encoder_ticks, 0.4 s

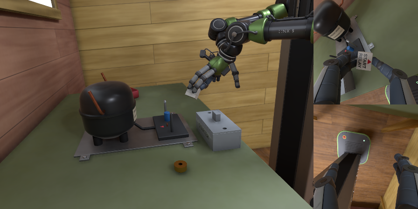R joints 2 -45 126 38 -94 72, 159 -156 910, 0 0 -100, 26 -97 0, 126, tips 0 -75 146, 12 74 147, -12 74 147. L joints -49 -27 117 2 -57 86, 356 29 943, 76 6 -65, -39 -75 -53, 25, tips 0 19 144, 12 -23 147, -12 -23 147. Torso joints 772. Base. Camera 564 766 1154, -8 -94 -32, -99 11 -8
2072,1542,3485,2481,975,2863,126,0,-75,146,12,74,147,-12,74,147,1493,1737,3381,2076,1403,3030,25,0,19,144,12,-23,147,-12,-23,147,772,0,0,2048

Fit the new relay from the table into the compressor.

2073,1542,3485,2481,975,2863,126,0,-75,146,12,74,147,-12,74,147,1584,1699,3373,1999,1365,2487,10,0,-12,128,12,5,135,-12,4,135,772,0,0,2048
